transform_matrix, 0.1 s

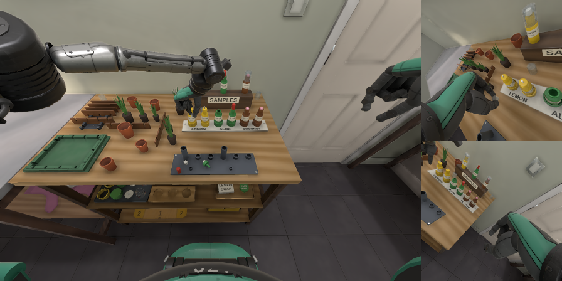R 391 -370 272, 0 0 -100, 98 18 0, 10, tips 15 29 125, 15 65 125, 6 43 74, -10 40 66, -21 39 59. L 571 71 127, -2 0 -100, -60 -80 1, 2, tips 15 -35 125, 16 -59 126, 7 -44 66, -10 -41 59, -21 -41 54. Base. Head 0 42. Camera 133 0 463, 66 0 -75, 0 -100 0
right matrix: -0.176 0.984 0.000 0.391 0.984 0.176 0.001 -0.370 0.001 0.000 -1.000 0.272; gripper: 0.010; thumb: 0.015 0.029 0.125; index: 0.015 0.065 0.125; middle: 0.006 0.043 0.074; ring: -0.010 0.040 0.066; little: -0.021 0.039 0.059
left matrix: 0.802 -0.597 -0.018 0.571 -0.597 -0.802 -0.003 0.071 -0.012 0.013 -1.000 0.127; gripper: 0.002; thumb: 0.015 -0.035 0.125; index: 0.016 -0.059 0.126; middle: 0.007 -0.044 0.066; ring: -0.010 -0.041 0.059; little: -0.021 -0.041 0.054
base: 0.000 0.000 0.000
head: 0.000 0.733

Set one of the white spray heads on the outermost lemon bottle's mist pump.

right matrix: -0.176 0.984 -0.001 0.391 0.984 0.176 0.001 -0.370 0.001 0.000 -1.000 0.272; index: 0.015 0.064 0.125; middle: 0.006 0.044 0.074; little: -0.022 0.040 0.059
left matrix: 0.792 -0.611 -0.009 0.614 -0.611 -0.792 -0.003 0.082 -0.006 0.008 -1.000 0.135; gripper: 0.000; thumb: 0.016 -0.042 0.123; index: 0.017 -0.053 0.124
